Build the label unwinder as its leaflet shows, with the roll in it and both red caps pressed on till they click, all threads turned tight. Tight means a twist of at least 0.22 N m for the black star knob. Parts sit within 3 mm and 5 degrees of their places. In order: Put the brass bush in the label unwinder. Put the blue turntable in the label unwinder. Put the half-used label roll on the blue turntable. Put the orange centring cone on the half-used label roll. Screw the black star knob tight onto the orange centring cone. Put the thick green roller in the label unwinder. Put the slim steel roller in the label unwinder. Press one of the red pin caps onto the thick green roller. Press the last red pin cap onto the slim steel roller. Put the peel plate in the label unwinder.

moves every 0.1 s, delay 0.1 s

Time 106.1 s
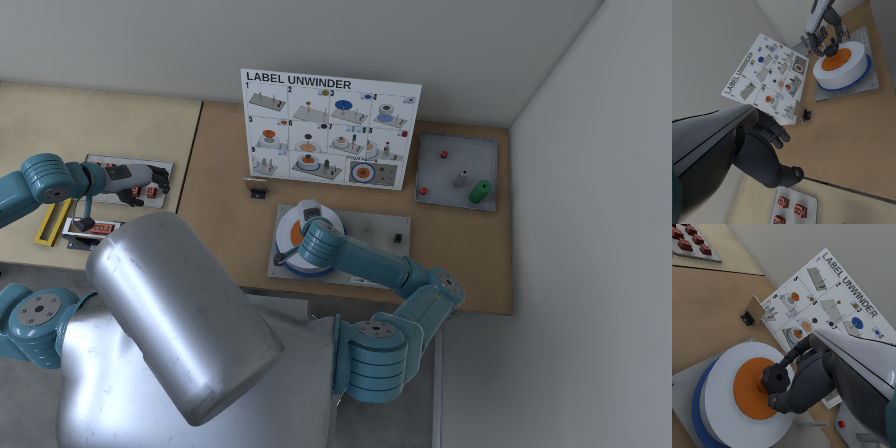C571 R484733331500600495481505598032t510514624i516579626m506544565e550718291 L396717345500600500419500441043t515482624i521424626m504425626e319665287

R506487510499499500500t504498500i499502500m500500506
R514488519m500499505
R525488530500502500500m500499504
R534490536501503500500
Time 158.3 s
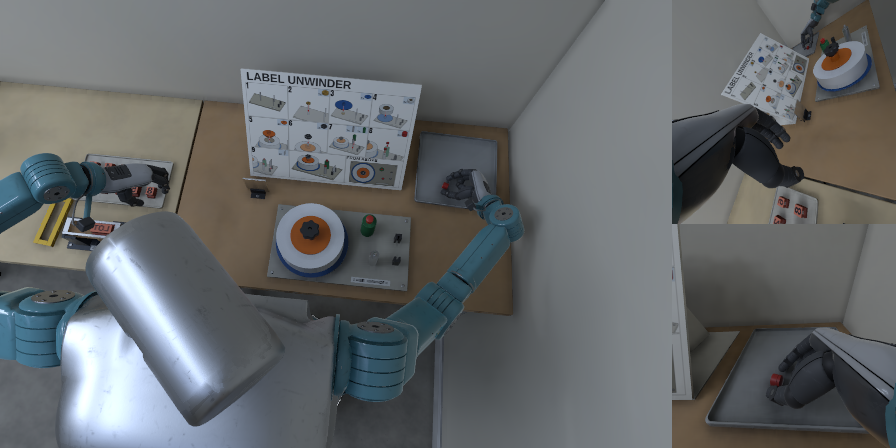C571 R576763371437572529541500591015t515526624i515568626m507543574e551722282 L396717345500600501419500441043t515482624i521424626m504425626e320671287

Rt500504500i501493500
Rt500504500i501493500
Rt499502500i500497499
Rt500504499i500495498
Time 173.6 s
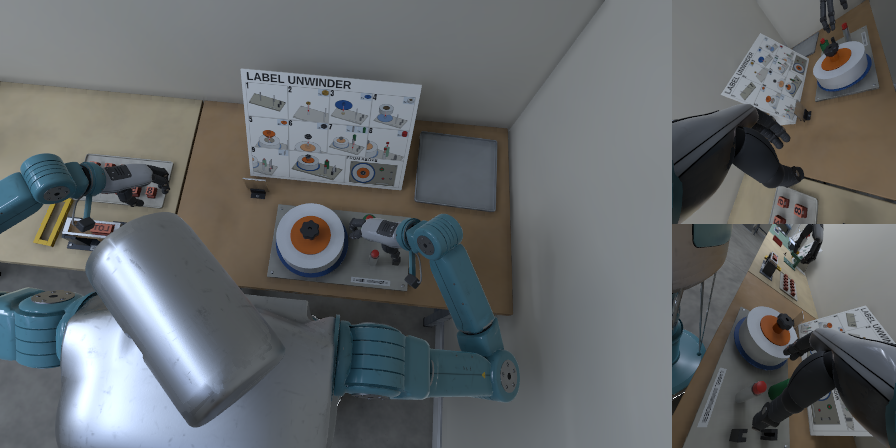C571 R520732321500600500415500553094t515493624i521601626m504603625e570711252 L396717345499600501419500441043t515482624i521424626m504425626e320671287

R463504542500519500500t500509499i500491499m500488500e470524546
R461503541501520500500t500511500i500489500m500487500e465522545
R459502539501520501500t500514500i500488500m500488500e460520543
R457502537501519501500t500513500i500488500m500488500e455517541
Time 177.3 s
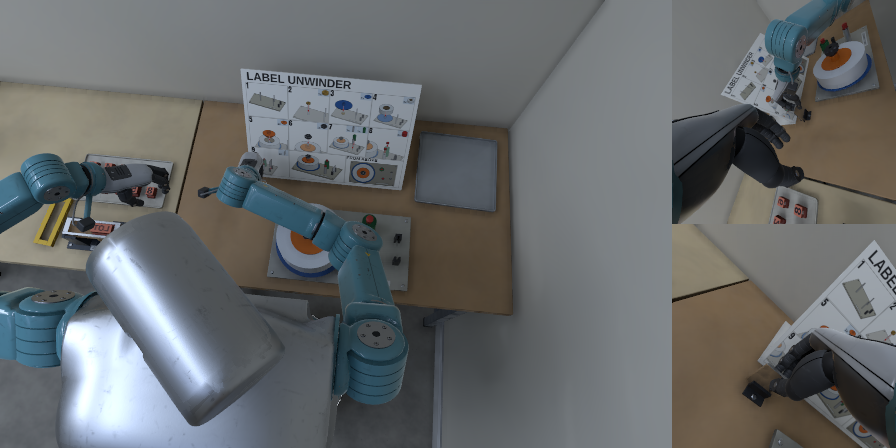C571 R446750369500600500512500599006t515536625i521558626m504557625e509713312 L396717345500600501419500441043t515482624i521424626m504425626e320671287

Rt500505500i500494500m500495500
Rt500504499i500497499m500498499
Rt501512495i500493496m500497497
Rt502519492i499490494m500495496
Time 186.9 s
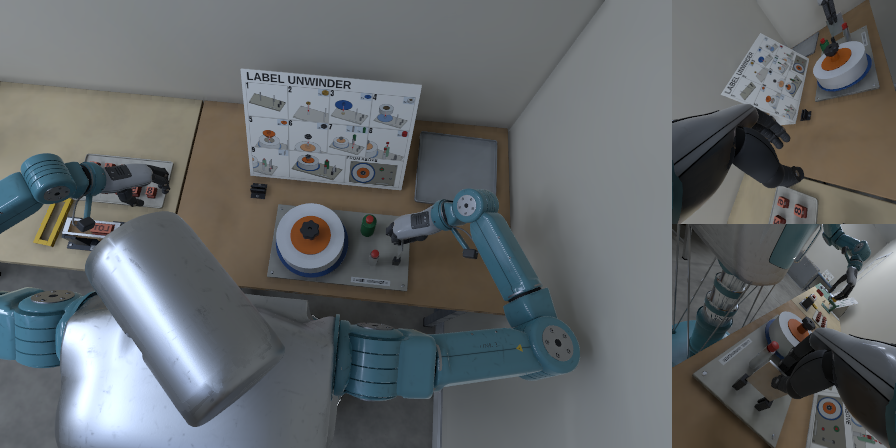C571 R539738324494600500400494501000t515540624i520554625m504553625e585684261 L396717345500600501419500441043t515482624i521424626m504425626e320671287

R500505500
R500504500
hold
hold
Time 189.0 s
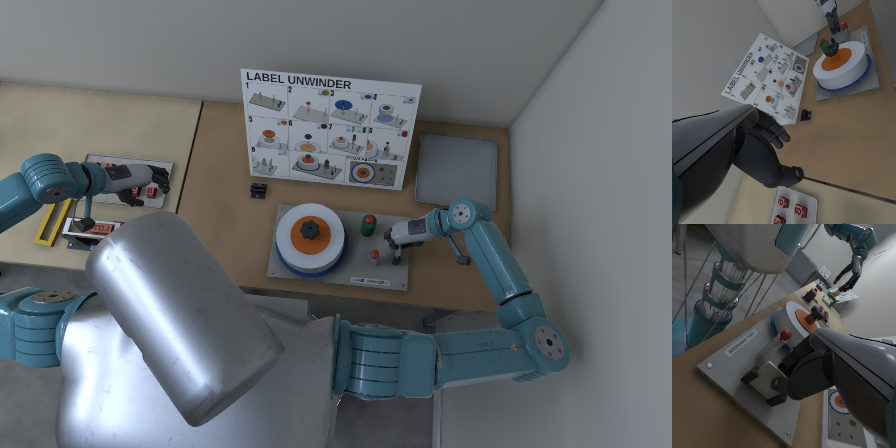C571 R538748325494600500400494505002t515538624i520555626m504555625e583688260 L396717345500600501419500441043t515482624i521424626m504425626e320671287

R502467498500508499500t500495500i500506500m500507500
R505459496500514499500t500493500i501507500m500508500
R510457494500516499500
R515458493500517499500i501503500e502406490
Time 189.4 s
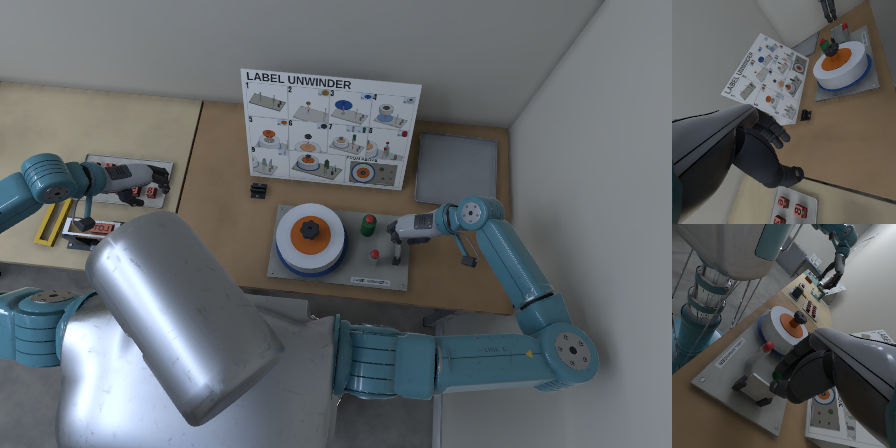C571 R540733323495600501402495519014t515532624i520561625m504562625e587676257 L396717345500600501419500441043t515482624i521424626m504425626e320671287

R522463494499518498500e492413490
R531469497500519498500i501501500
R536483505500518499500
R536496514500517499500
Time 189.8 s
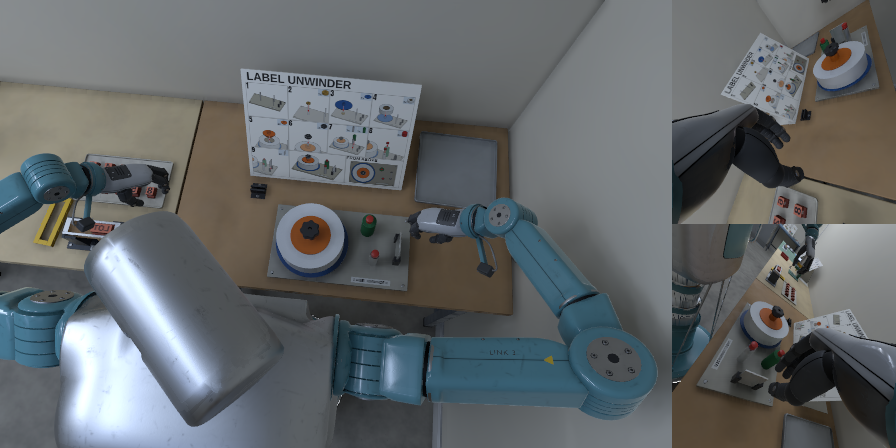C571 R553718322499600501412498547018t515530624i521564625m504563625e584640250 L396717345500600501419500441043t515482624i521424626m504425626e320671287

R526507515499514499500
R514512512499510499500
R505509507
hold
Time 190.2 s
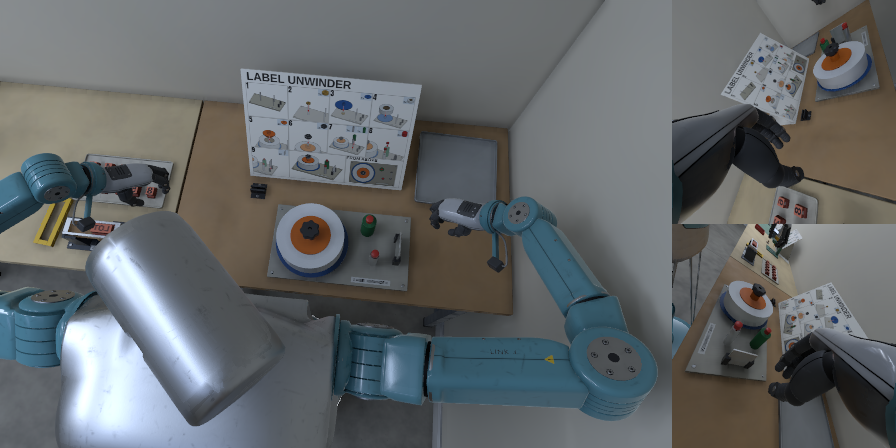C571 R560722327499600500420499560018t515530624i521564625m504563625e585642251 L396717345500600501419500441043t515482624i521424626m504425626e320671287

hold
hold
hold
hold
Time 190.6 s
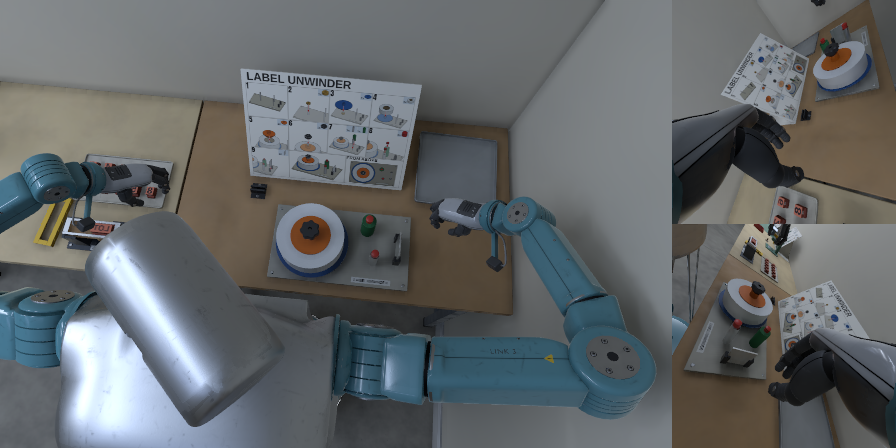C571 R560722327500600500420499560018t515530624i521564625m504563625e585643252 L396717345500600501419500441043t515482624i521424626m504425626e320671287

hold
hold
hold
hold
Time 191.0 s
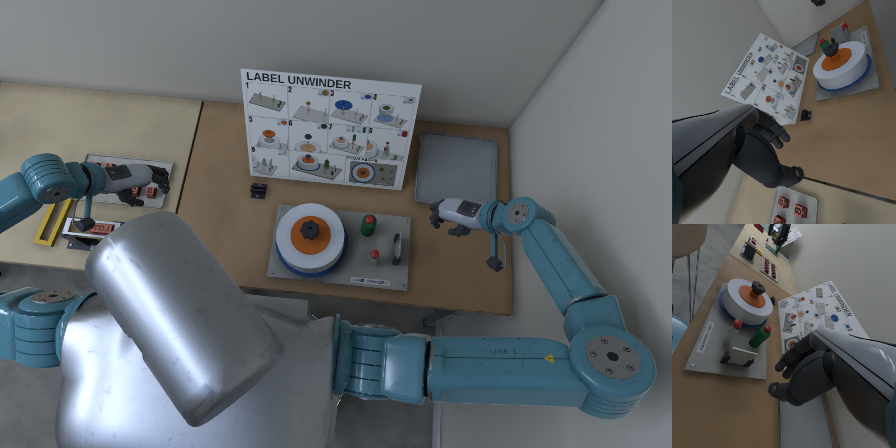C571 R560722327500600500420499559018t515530624i521564625m504563625e585643252 L396717345500600501419500441043t515482624i521424626m504425626e320671287

done
